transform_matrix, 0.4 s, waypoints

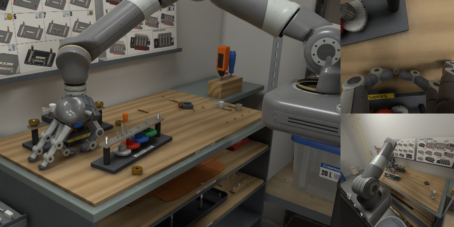R 616 350 895, 1 1 -100, 21 98 1, 11, tips 0 -21 155, 30 119 162, 0 13 156, -30 119 162. Base. Camera -183 1071 1375, 53 -79 -32, -82 -57 4
matrix: -0.977 0.214 0.006 0.616 0.214 0.977 0.007 0.350 -0.004 0.008 -1.000 0.895; gripper: 0.011; thumb: 0.000 -0.021 0.155; index: 0.030 0.119 0.162; middle: 0.000 0.013 0.156; ring: -0.030 0.119 0.162
base: 0.000 0.000 0.000

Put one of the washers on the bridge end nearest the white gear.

matrix: -0.977 0.214 0.004 0.616 0.214 0.977 -0.001 0.349 -0.004 0.000 -1.000 0.894; gripper: 0.005; thumb: 0.000 -0.016 0.158; index: 0.030 0.125 0.157; middle: 0.000 0.011 0.160; ring: -0.030 0.124 0.157
